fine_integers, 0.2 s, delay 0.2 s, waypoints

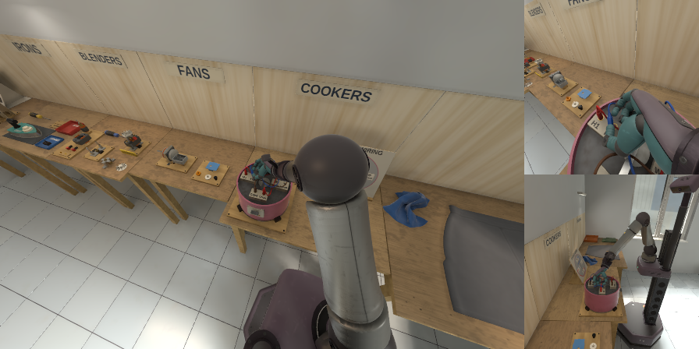R 424 446 185, -35 59 -72, 88 47 -4, 8, tips 17 31 106, 18 64 108, 7 44 75, -10 40 66, -22 39 59. Base. Camera 9 190 795, 56 28 -78, 45 -89 0
42442,44632,18547,-12641,-20771,-4602,808,1717,3070,10622,1795,6388,10788,659,4369,7466,-1010,4048,6560,-2159,3878,5916,0,0,0

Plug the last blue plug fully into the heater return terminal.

42698,44515,18792,-12032,-19870,-5561,607,1760,3108,10626,1747,6212,10774,652,4390,7621,-1028,4064,6540,-2105,3883,5843,-15,-51,-1
